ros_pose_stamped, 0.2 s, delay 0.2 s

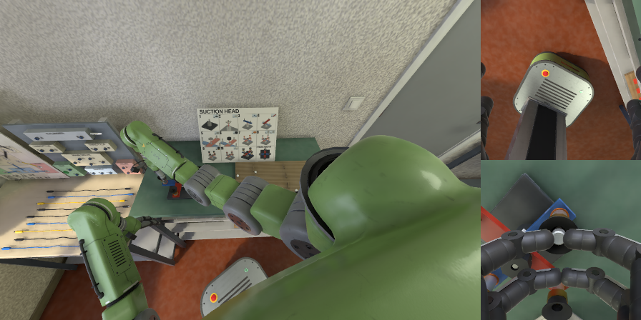R 637 12 113, 0 0 -100, 97 26 0, 6, tips 19 -12 131, 18 10 131, -18 7 130, -18 -7 130. L 435 191 70, 0 0 -100, 48 -88 0, 126, tips 18 74 147, 18 -74 147, -18 -74 147, -18 74 147. Base. Head -35 52. Camera 96 -42 746, 51 -36 -79, -57 -82 0
right_pose: {position: {x: 0.6370, y: 0.0121, z: 0.1132}, orientation: {x: 0.608, y: 0.794, z: -0.002, w: 0.001}}
right_gripper: {position: 0.0063}
right_thumb: {thumb_x: 0.0186, thumb_y: -0.0124, thumb_z: 0.1309}
right_index: {index_x: 0.0184, index_y: 0.0099, index_z: 0.1309}
right_middle: {middle_x: -0.0184, middle_y: 0.0067, middle_z: 0.1296}
right_ring: {ring_x: -0.0184, ring_y: -0.0068, ring_z: 0.1297}
left_pose: {position: {x: 0.4353, y: 0.1910, z: 0.0696}, orientation: {x: 0.969, y: 0.247, z: -0.001, w: 0.000}}
left_gripper: {position: 0.1261}
left_thumb: {thumb_x: 0.0184, thumb_y: 0.0740, thumb_z: 0.1466}
left_index: {index_x: 0.0184, index_y: -0.0741, index_z: 0.1465}
left_middle: {middle_x: -0.0184, middle_y: -0.0741, middle_z: 0.1465}
left_ring: {ring_x: -0.0184, ring_y: 0.0741, ring_z: 0.1465}
base: {forward: 0.0000, left: 0.0000, turn_left: 0.000}
head: {pan: -0.610, tilt: 0.901}

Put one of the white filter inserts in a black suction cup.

right_pose: {position: {x: 0.6371, y: 0.0120, z: 0.1132}, orientation: {x: 0.608, y: 0.794, z: -0.002, w: 0.001}}
right_gripper: {position: 0.0118}
right_thumb: {thumb_x: 0.0186, thumb_y: -0.0154, thumb_z: 0.1311}
right_index: {index_x: 0.0184, index_y: 0.0131, index_z: 0.1311}
right_middle: {middle_x: -0.0184, middle_y: 0.0100, middle_z: 0.1300}
right_ring: {ring_x: -0.0184, ring_y: -0.0102, ring_z: 0.1300}
left_pose: {position: {x: 0.4355, y: 0.1911, z: 0.0695}, orientation: {x: 0.969, y: 0.247, z: -0.001, w: 0.000}}
